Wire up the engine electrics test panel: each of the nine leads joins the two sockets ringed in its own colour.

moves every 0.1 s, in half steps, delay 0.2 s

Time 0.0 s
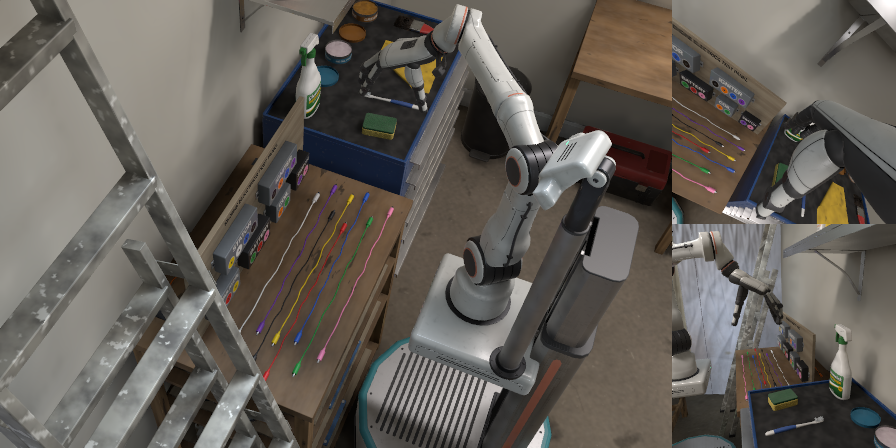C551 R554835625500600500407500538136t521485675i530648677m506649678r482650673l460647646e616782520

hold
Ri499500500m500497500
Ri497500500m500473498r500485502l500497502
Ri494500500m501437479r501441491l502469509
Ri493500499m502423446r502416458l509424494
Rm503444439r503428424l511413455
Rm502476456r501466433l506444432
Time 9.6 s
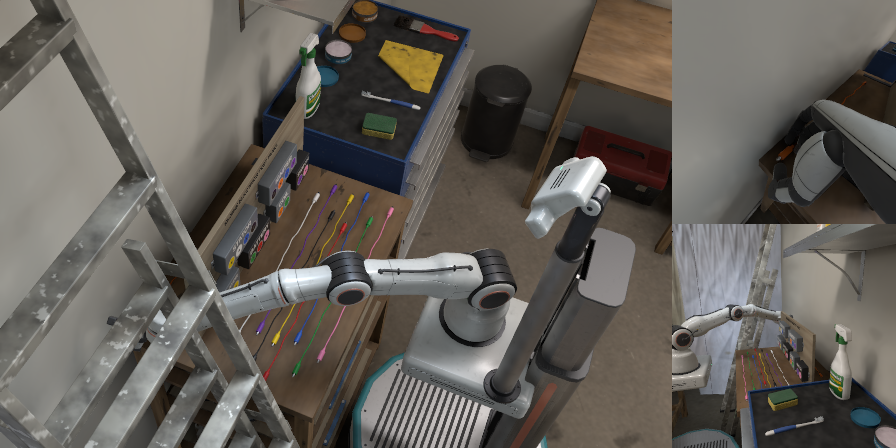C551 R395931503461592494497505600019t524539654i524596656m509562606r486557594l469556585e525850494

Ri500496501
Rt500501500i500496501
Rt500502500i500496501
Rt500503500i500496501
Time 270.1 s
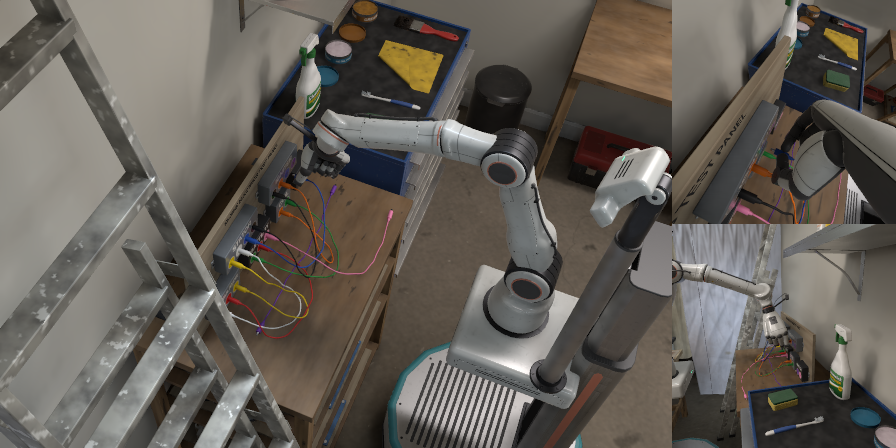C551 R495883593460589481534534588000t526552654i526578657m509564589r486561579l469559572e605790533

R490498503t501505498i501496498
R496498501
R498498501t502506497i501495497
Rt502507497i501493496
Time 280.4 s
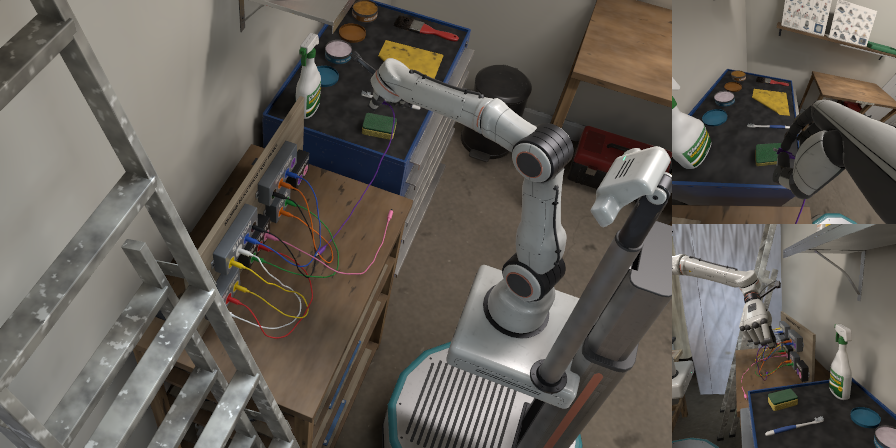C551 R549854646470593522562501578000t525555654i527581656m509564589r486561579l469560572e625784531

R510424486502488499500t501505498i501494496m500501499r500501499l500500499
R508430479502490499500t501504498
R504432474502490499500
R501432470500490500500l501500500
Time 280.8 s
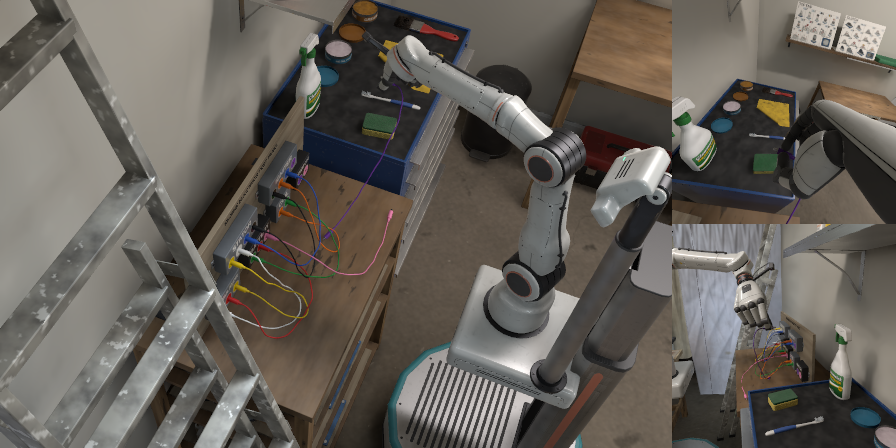C551 R552837645469593521555500584000t525554654i526580655m509564589r486561579l468560572e630783526

R499434469498492501500
R495438464498494501500t500507497i501493496m500499501
R492442461500494500500t501508497i502492495r500500501
R487444458500494500500t501510496i502490494
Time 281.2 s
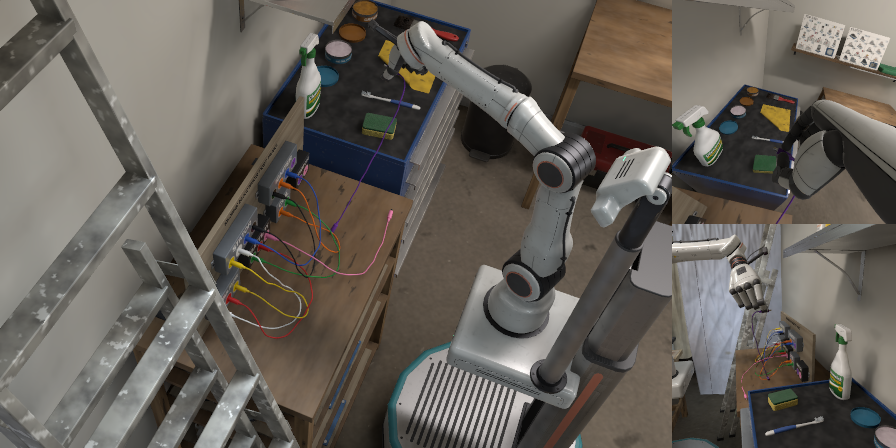C551 R552823638467593519549500587000t526554654i526580655m509565588r486562579l468560571e633782523

R483448453500494500500t501509497i502491495
R483450451t501509496i502490494
R483452451498496501500t501511495i502489493
R481452453t501512494i502487492
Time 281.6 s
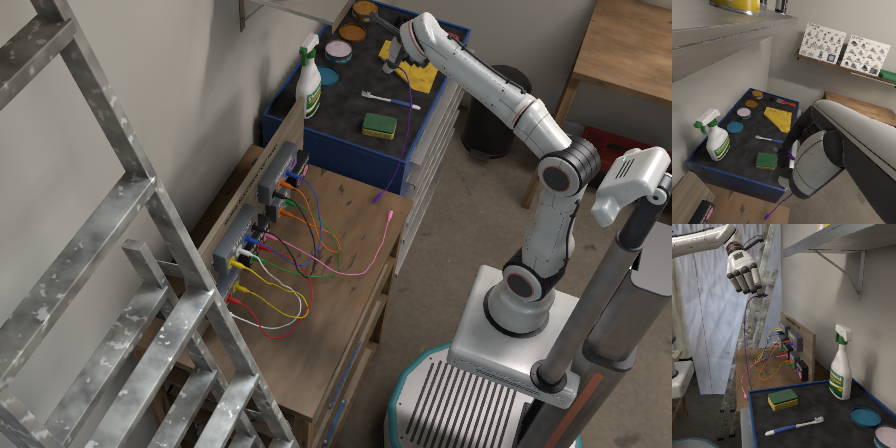C551 R549812628467593518546499589000t526554654i526580655m509564589r486562579l469560572e635782521

R482456455t501513494i503486492
R483460459500498500500
R488468468500496500500
R490476476
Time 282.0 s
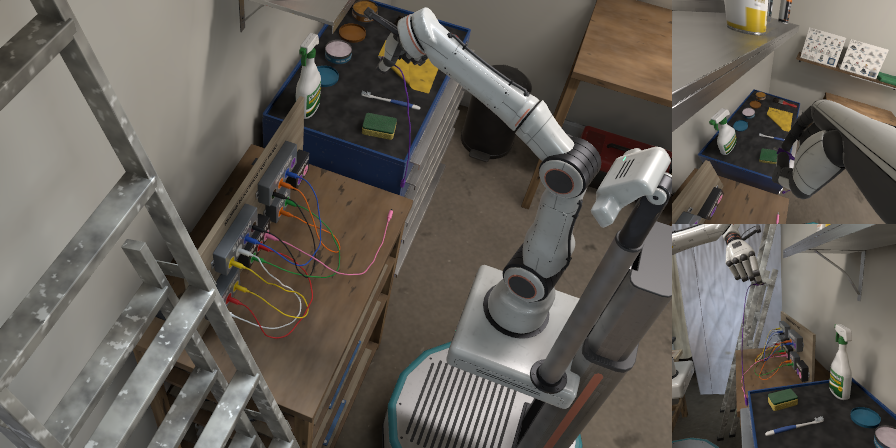C551 R545801618466593517545500589000t526555654i526580655m509564589r486562579l469560572e634782520

R495484483
R496490489t500509496i501489493m500500499r499500499
Rt500504499i500493496m500501499
Ri500494496
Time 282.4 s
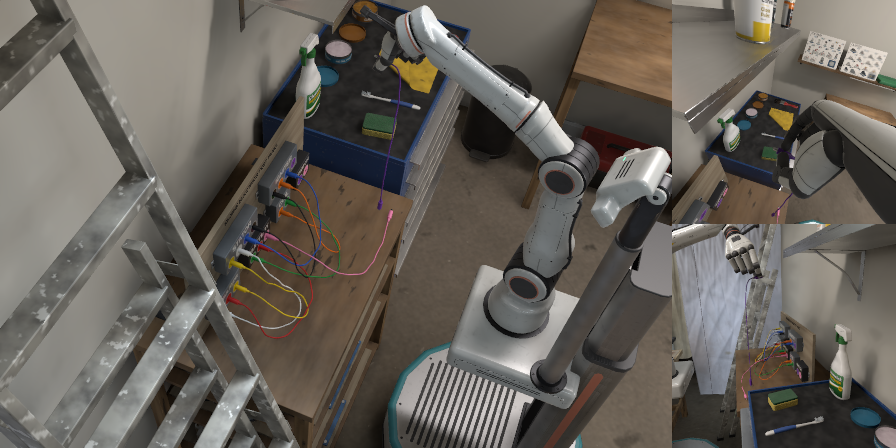C551 R543797613466593517543499590000t526555654i527580655m509564589r486562579l469560572e634782520

hold
hold
hold
hold
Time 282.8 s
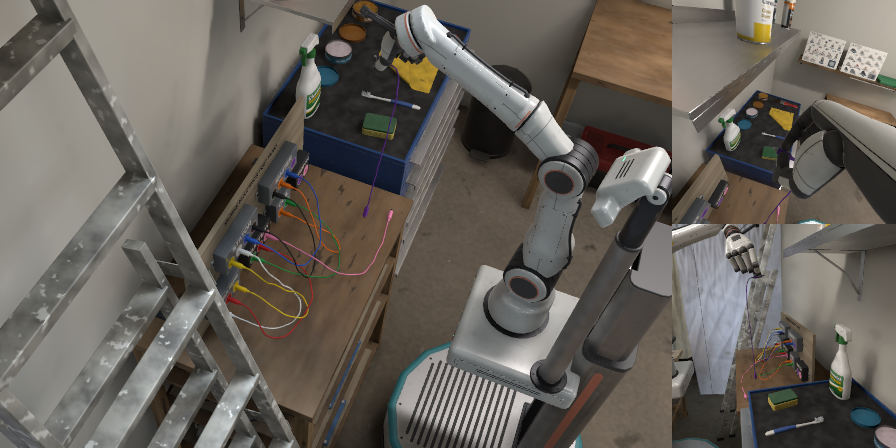C551 R542797613466593516543500590000t525554655i526580655m509565588r485561579l468560571e634782520

hold
hold
hold
hold
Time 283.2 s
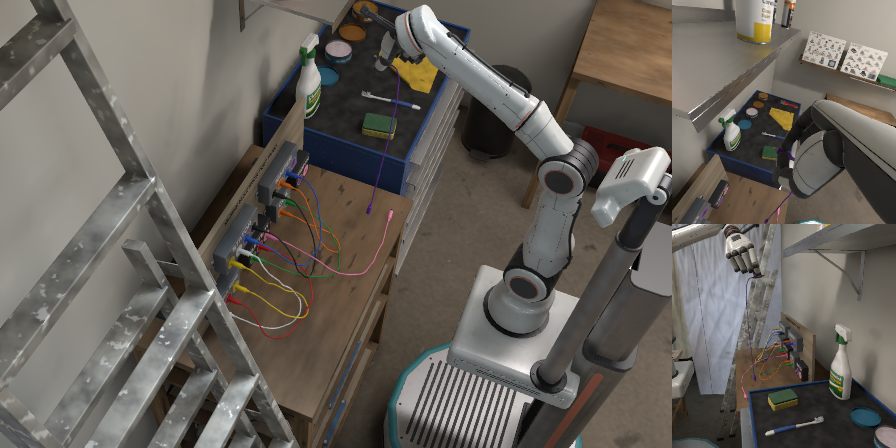C551 R542797613466593516543500590000t525554655i526580655m509565588r485561579l468560571e634782520

hold
hold
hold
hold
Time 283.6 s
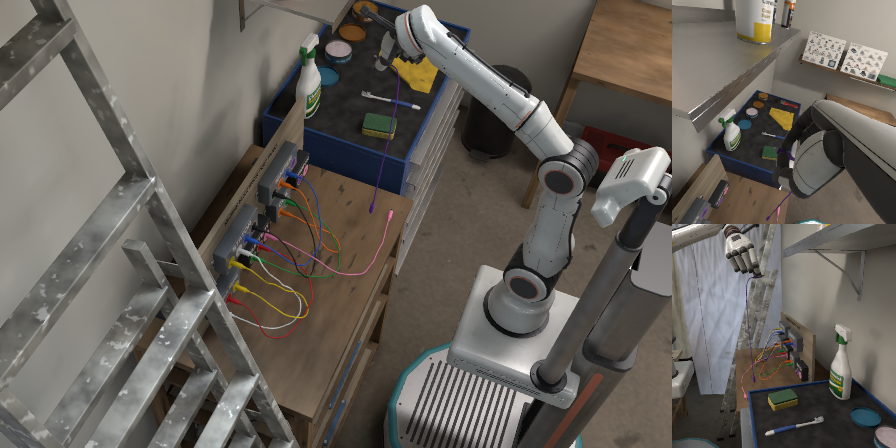C551 R542797613466593516543500590000t525554655i526580655m509565588r485561579l468560571e634782520

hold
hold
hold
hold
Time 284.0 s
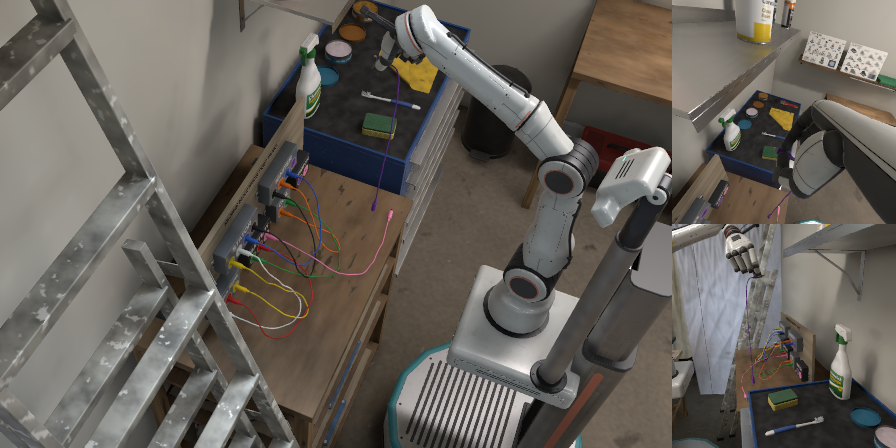C551 R542797613466593516543500590000t525554655i526580655m509565588r485561579l468560571e634782520

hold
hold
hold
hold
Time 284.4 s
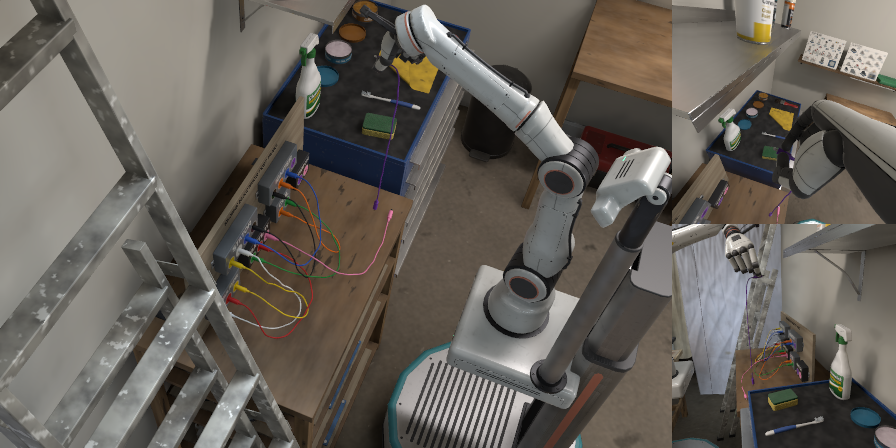C551 R542797613466593516543500590000t525554655i526580655m509565588r485561579l468560571e634782520

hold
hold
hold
Rt499504499m500499501
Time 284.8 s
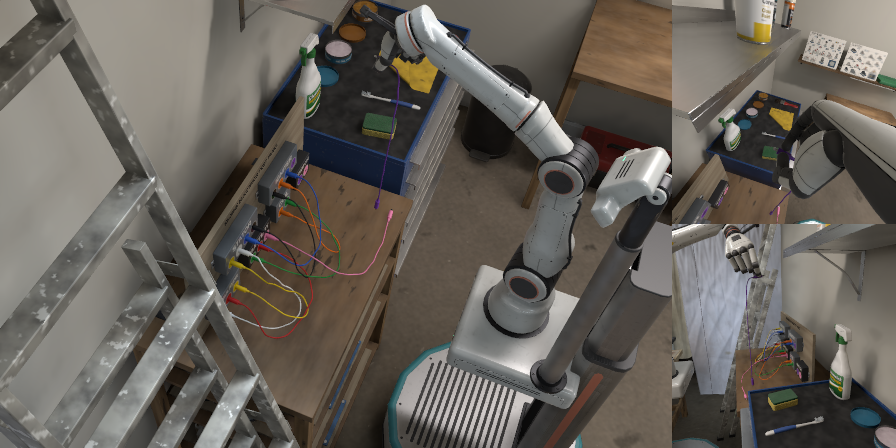C551 R542797613466593516543500590000t525554655i526580655m509565588r485561579l468560571e634782520

hold
R499500496t499504498i501493495
R495498476500498500500t500505498
R487496450t500507498i502491495
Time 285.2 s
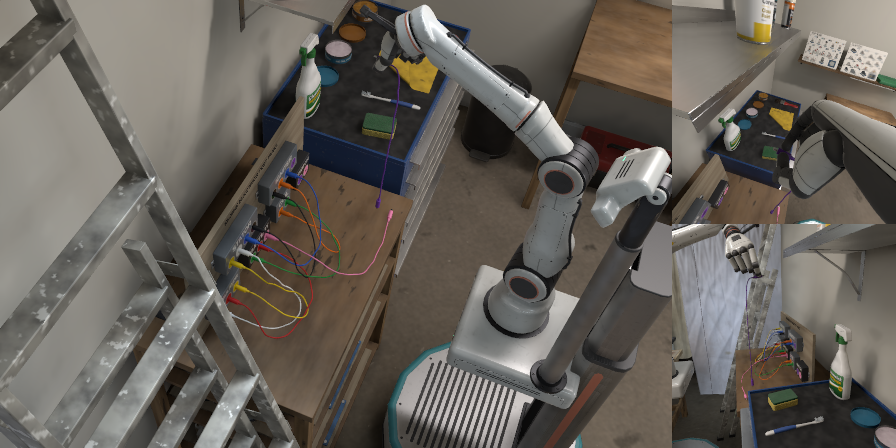C551 R542797613466593516543500590000t525554655i526580655m509564589r485561579l468560571e634782520

R478492421500496500500
R472490404t500508497l501500501
R472490396500496500500t500509496i502488493
R469494394497496499500t500511495i502486492
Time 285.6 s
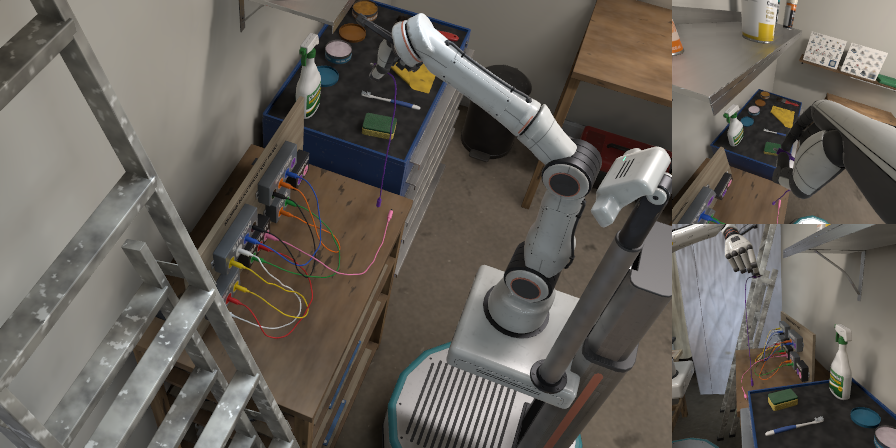C551 R538796598466592516542499591000t525555655i526581655m509564589r485561579l469560572e636782518

R467496395497494499500t501513494i503485491
R466496397t501515493i503483490
R467498401496494501500t501517491i504482488
R466500404496494501500
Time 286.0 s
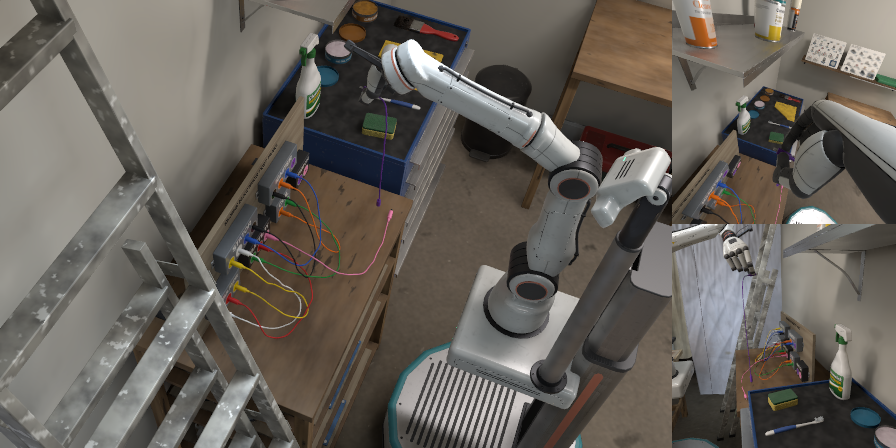C551 R532795578466593516539499592000t525555655i526580656m509564589r485561579l469560572e636782518

R467504406497492499500t501517492
R465506406497492499500
R465506408496492501500
R465508413496492501500
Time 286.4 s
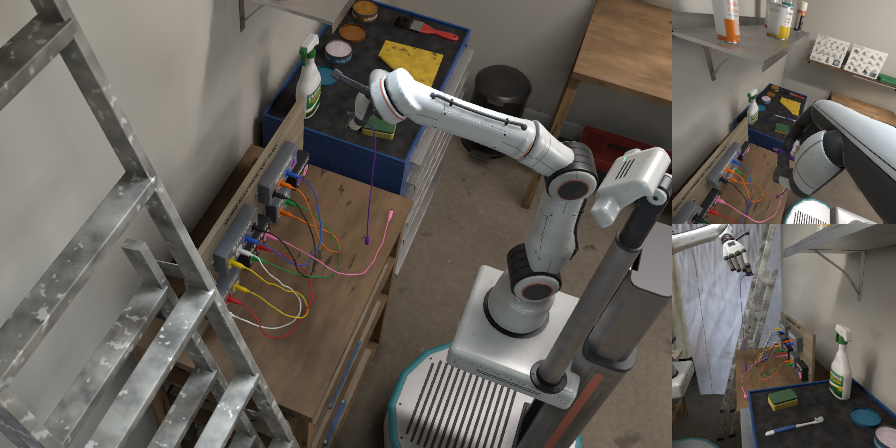C551 R524795557465593514536499593000t525555655i526580656m509564589r485561579l469560572e632782517

R465508413498492501500
R465512414497492499500
R471524427
R480540448498496501500
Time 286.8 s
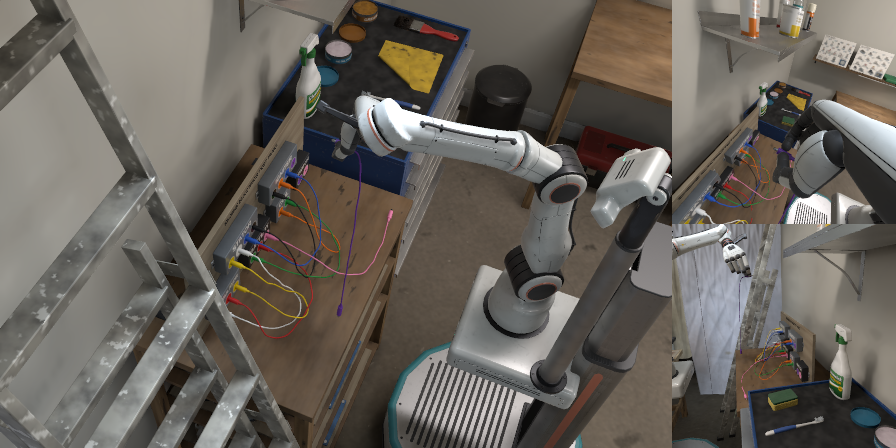C551 R516797537464593513531499595000t525555655i526580656m509564589r485561579l469560572e624783514

R491550478
R504556505
R517558535496500501500
R525558555496502499500
